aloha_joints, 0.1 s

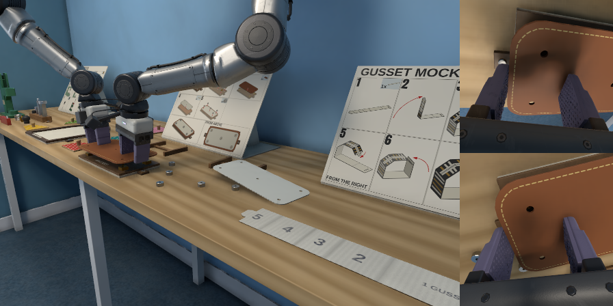R joints -19 2 -82 83 -23 -71 118, -45 122 50, 8 14 -99, 51 85 16, 58. L joints 0 61 -84 110 15 -43 46, 60 297 51, -8 -13 -99, -51 -85 16, 59. Torso joints 649. Base. Camera -769 -296 275, 94 21 -27, 21 -98 -1
[-0.005, 1.059, -1.467, 1.919, 0.255, -0.746, 0.806, 0.62, -0.323, 0.036, -1.436, 1.454, -0.398, -1.238, 2.052, 0.62, 0.649, 0.000, 0.000, 0.000]

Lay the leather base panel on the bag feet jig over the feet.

[-0.004, 1.043, -1.472, 1.897, 0.266, -0.728, 0.797, 0.60, -0.314, 0.029, -1.435, 1.437, -0.394, -1.217, 2.047, 0.59, 0.649, 0.000, 0.000, 0.000]
